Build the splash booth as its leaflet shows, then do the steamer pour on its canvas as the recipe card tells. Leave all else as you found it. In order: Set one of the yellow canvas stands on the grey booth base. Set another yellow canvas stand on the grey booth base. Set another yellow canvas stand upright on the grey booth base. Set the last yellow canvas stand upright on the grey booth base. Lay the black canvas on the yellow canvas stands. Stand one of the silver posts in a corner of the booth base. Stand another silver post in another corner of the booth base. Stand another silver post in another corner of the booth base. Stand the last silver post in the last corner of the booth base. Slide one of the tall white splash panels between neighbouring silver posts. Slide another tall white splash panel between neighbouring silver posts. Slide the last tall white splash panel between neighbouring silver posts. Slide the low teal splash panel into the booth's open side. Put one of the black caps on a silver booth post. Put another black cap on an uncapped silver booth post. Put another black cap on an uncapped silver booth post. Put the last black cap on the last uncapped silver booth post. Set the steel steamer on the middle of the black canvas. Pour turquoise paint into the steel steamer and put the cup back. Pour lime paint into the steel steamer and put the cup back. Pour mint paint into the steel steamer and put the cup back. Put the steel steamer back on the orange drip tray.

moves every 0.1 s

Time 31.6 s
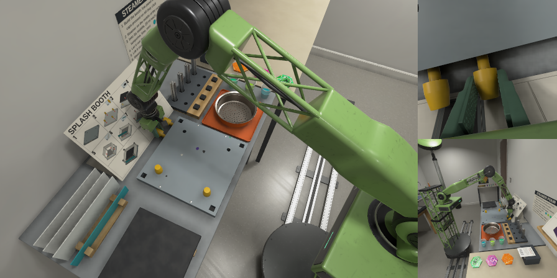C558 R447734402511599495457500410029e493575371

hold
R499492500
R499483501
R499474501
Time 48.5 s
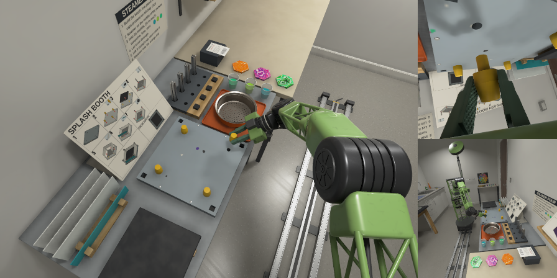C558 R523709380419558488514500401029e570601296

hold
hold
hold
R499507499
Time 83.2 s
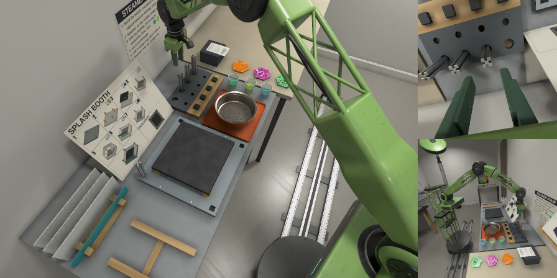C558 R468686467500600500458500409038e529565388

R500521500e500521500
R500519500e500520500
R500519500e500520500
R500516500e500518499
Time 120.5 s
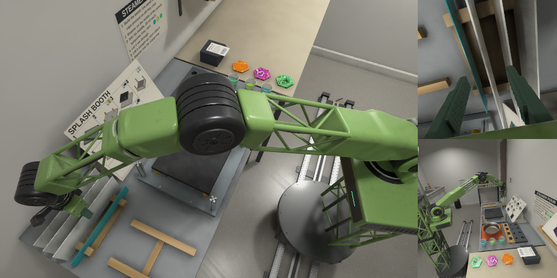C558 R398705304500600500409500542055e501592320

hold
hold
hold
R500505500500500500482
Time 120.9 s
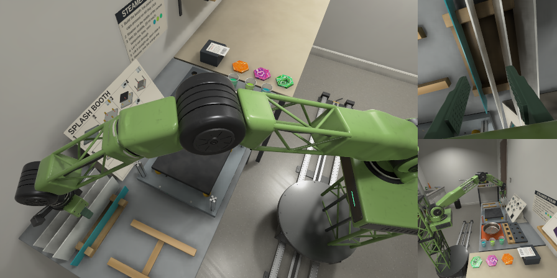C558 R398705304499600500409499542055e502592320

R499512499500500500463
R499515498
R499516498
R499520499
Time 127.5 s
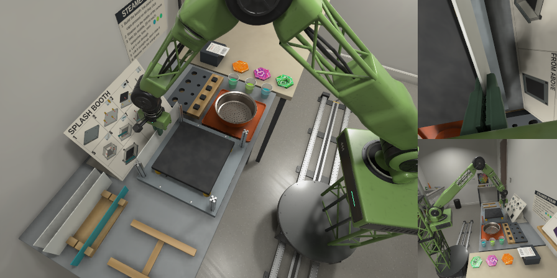C558 R453706383500600500410500543002e524554370

R500525500
R500517500
R500511500
R500505500
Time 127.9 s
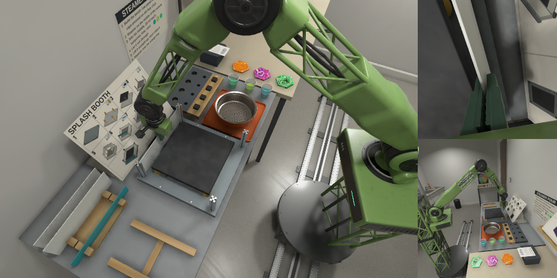C558 R453716383500600500410500543002e520559370

hold
hold
hold
R500500500
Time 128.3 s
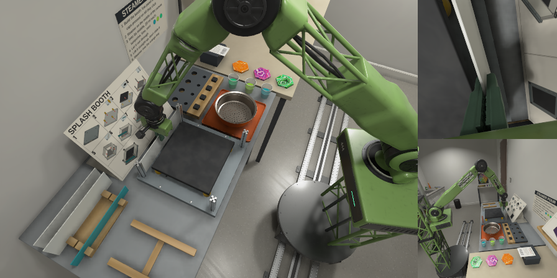C558 R453717383500600500410500543002e520559371

hold
hold
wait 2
R500500500500500500514
hold
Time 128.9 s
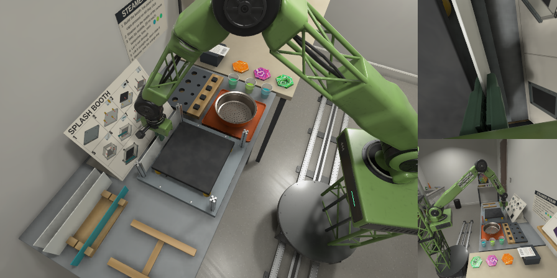C558 R453717383500600500410500543007e520559371

hold
hold
hold
hold
R500492500
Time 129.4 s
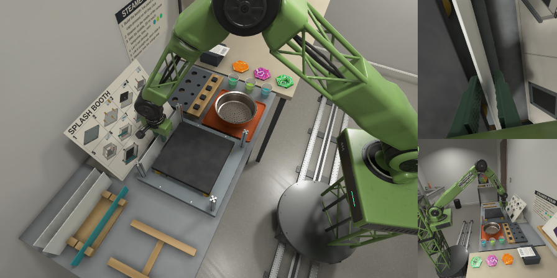C558 R453716383500600500410500543020e520559371

R500483500
R501471500
R499464498
R490463489
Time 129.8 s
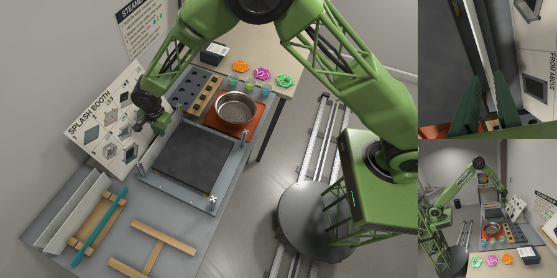C558 R453703382500600500410500543020e525552369

R480470477500500500507
R470484465
R464495457
R461501454
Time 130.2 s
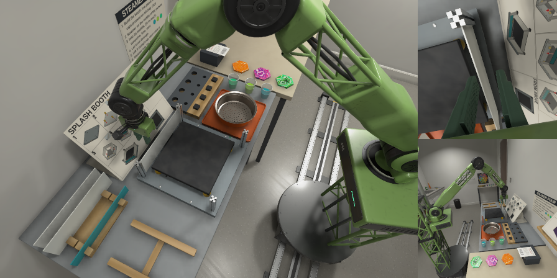C558 R439698367500600500409500543027e523552360

R461501453500500500510
R461500454
R460501454
R461503454
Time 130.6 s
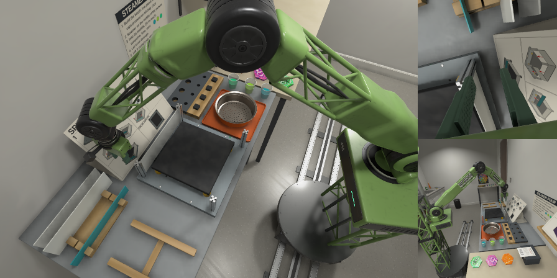C558 R424698350500600500410500543037e515563348

R461503453500499501509
R461505454
R461507454500500501511
R462509454
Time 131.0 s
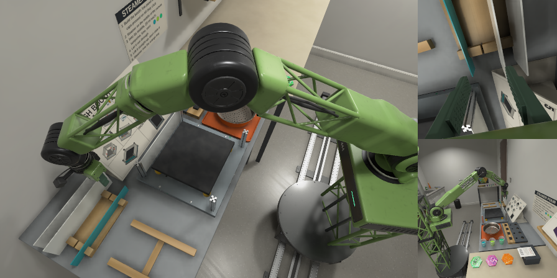C558 R405700327500600501409500542055e507577335

R463510456
R466510461
R471510466
R479509475
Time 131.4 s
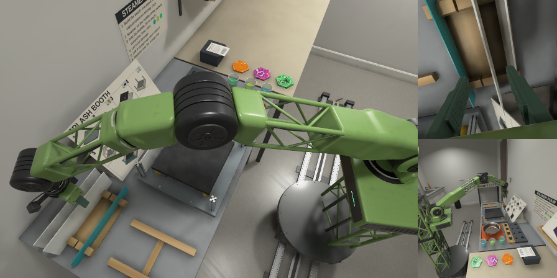C558 R392704311500600501409500542055e499596325

R486506483
R493503492
hold
hold
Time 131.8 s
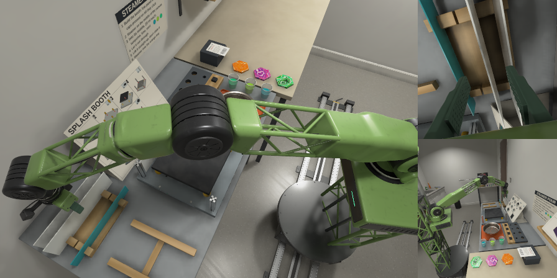C558 R389705308499600501409499542055e497602323

R500500500
R500501500499500500482
R500506500
R500511501500499500463
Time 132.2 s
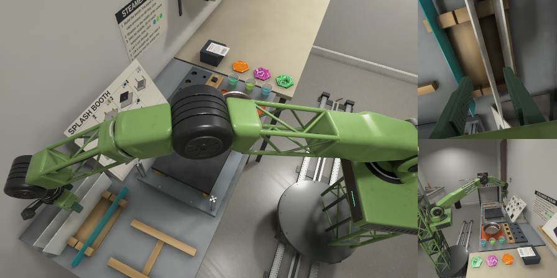C558 R389707308499600500409499542040e497602323

R500515501
R500516501
R500520501
R500524500
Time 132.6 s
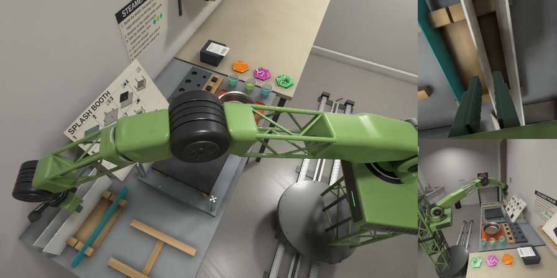C558 R389714309499600500409499541018e496606323

R500523500
R500519500
R500511500
hold
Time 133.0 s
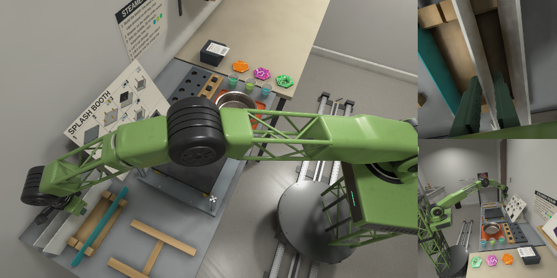C558 R389721309499600500409499541018e494611323

hold
R500499500500500500482
hold
hold
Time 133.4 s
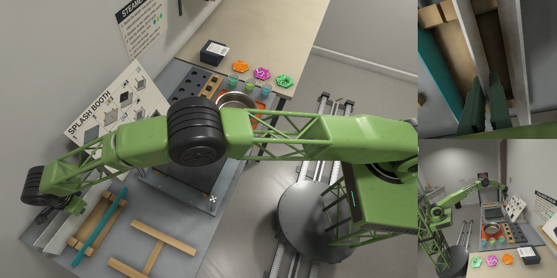C558 R389721309499600500409499541003e494611323

hold
hold
hold
hold
hold
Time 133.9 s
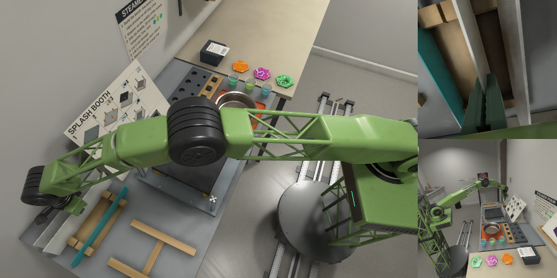C558 R389721309499600500409499541002e494611323

R500491500
R500481500
R500470500
R500463500
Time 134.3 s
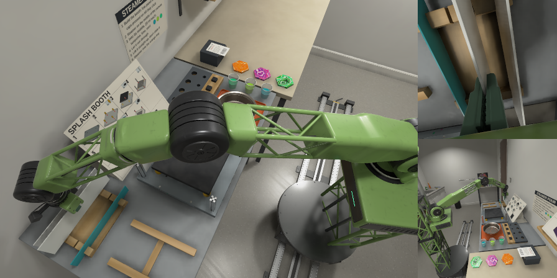C558 R389712309499600500409499541002e496607323

R500452500
R503443502500499500500
R512444510500495500500
R523452519500491500500
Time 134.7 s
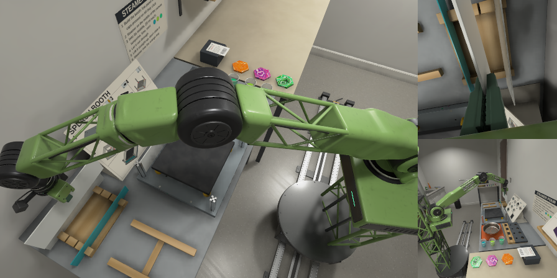C558 R393690311499600500407499537002e501592324

R535467529500487500500
R544483536501483499500
R548494540501482499500
R548498540501482499500
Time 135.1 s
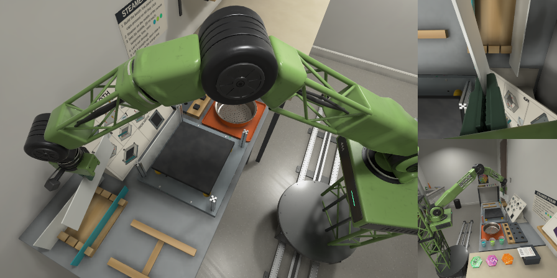C558 R411683326499600501401499513002e512568333

R549499540501481499500
R549499540500481500500
R549499540500481500500
R548499540501481499500
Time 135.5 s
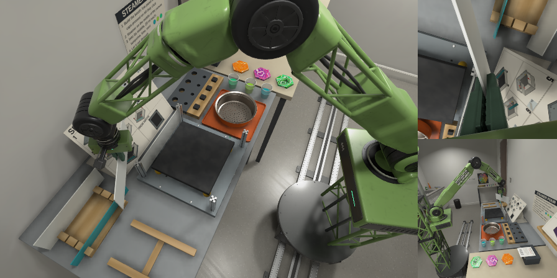C558 R432683343498600501401498484002e524551342

R548500540501481499500
R548500540501482499500
R549499540501482500500
R548500539501481500500
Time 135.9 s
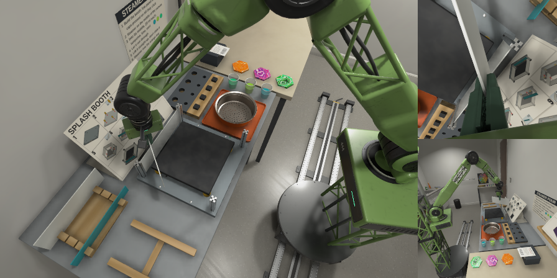C558 R453683360497600501409498458002e534539352

R548499540500481499500
R548499540500482499500
R548500540501482500500
R548499540501481500500
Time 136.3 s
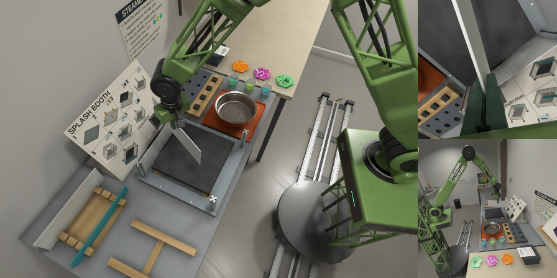C558 R474683377497600501425498434002e545530363

R549499540501481499500
R548499540501482499500
R547500538501482500500
R544500536500483500500
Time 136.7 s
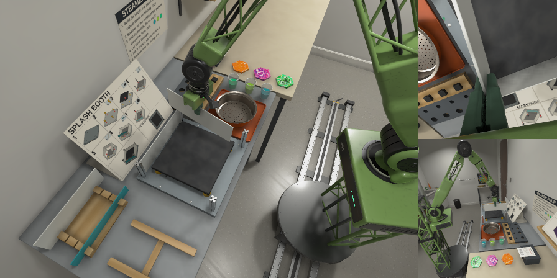C558 R492683391496600501443499418002e555523374

R536500529500486499500
R527501522501490499500
R516505513501494500500
R507507506500497500500
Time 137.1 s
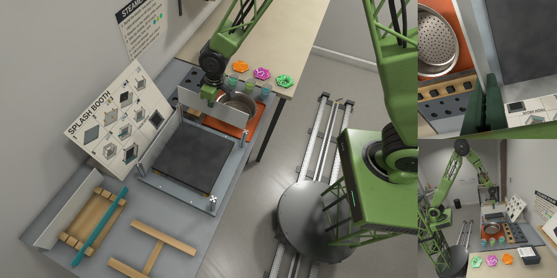C558 R505684402496600501457499410002e561520381

R502506501
R500502500
hold
hold
R499503501
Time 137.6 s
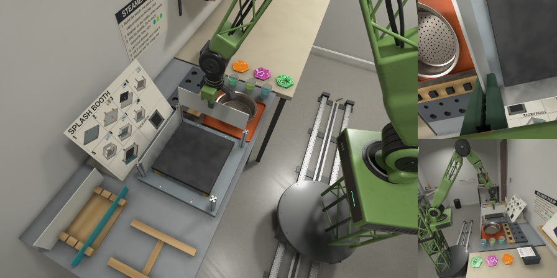C558 R505686402497600501458500409002e560521382

R499505501
R500506500
R502504499
R502503499
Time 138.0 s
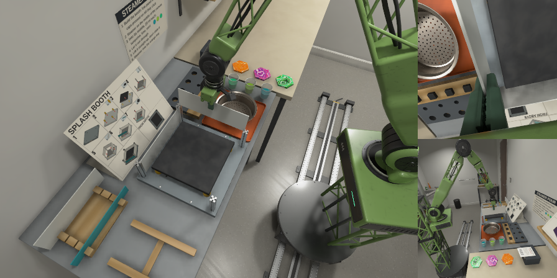C558 R505688402497600501458500409002e558522382

R501503499
R500504500499500499500
R499504500499500498500
R498504501499500498500
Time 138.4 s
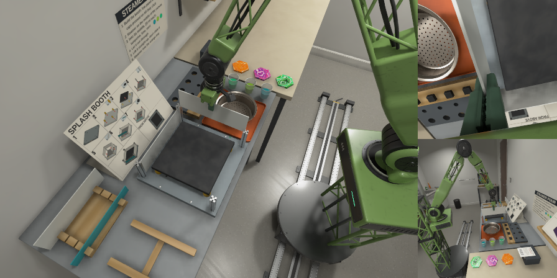C558 R505689402498600500457499410002e557524383

R498503501499500498500
hold
hold
hold
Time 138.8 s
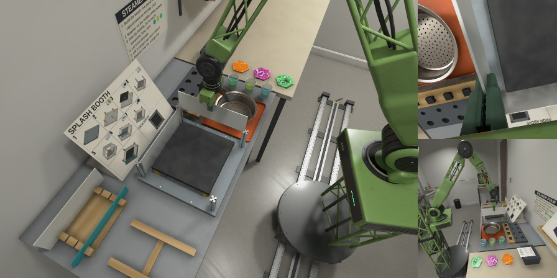C558 R505690402500600499457499410002e556525383

R500507500
R500517500
R499526500
R500531500
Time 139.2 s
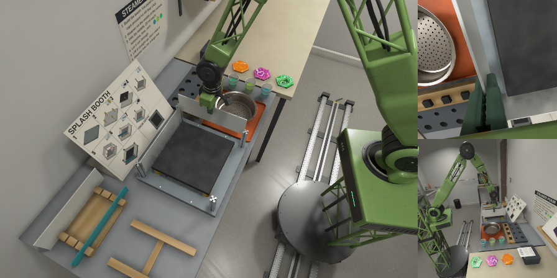C558 R505695402500600499457499410002e551529385

R500534500
R500534500
R500530500
R500525500
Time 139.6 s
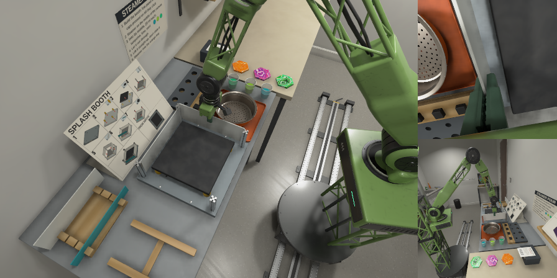C558 R505709402500600499457499410002e542539389

R501517500
R500511500
hold
hold
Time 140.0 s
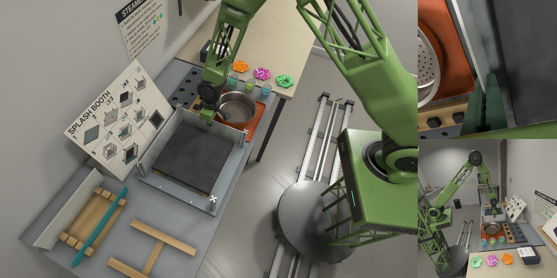C558 R505717402500600499457499410002e538543390

hold
hold
R500500500
R500500500500500500514
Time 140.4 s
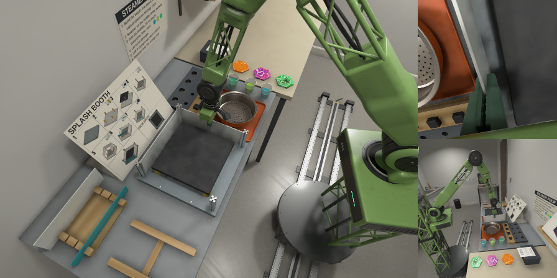C558 R505716402500600499457499410002e538543390

hold
R500500500
hold
hold
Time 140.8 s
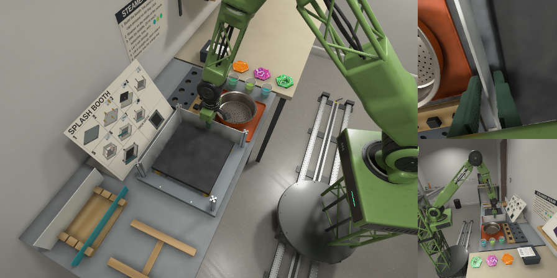C558 R505716402500600499457499410020e538543390

hold
hold
hold
R500491500
R500479500
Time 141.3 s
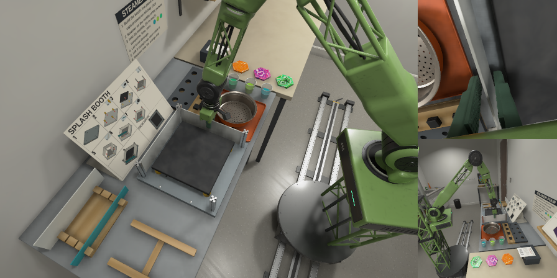C558 R505716402500600499457499410020e539542390

R501466500
R497460498500501500500
R482465487500507500500
R465476474500512500500
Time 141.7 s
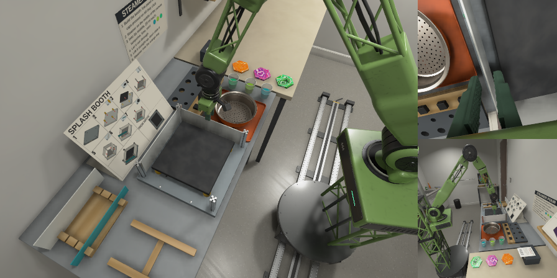C558 R502700400499600499454499411020e548532384

R453489465500516499500
R449496463500519499509
R447500462500519500500
R446502461500519501500
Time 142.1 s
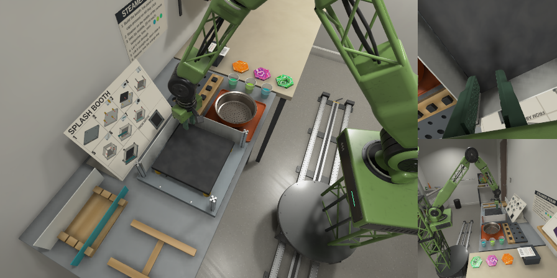C558 R481697385500600500432500426029e540536372

R447501460500519501500
R446500461500519501506
R447501461500519500500
R447500461500520500500
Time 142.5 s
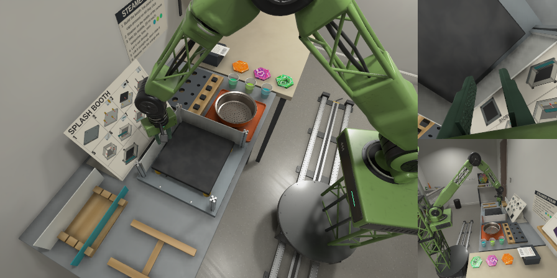C558 R458697368500600500414500448035e530544360

R446501460500520501500
R447501461500519501507
R447501461499519501500
R447500461499519501500
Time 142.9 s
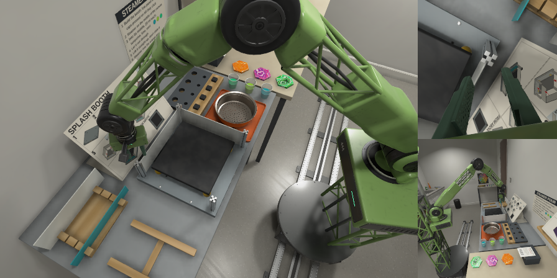C558 R435697351500600500403500475042e520556349

R447500461500519501500
R446501461500519501506
R446503461500519501500
R447504462500519501507
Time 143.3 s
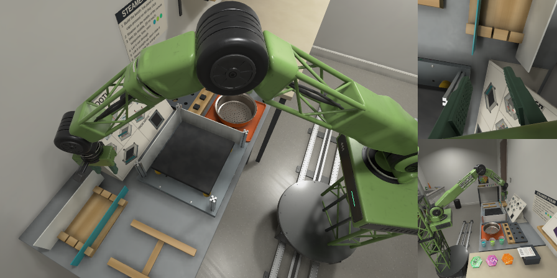C558 R412697335500600500400500504048e509572339

R448506462500518501500
R449508464500518501500
R455512468500516501500
R461514472500514501500
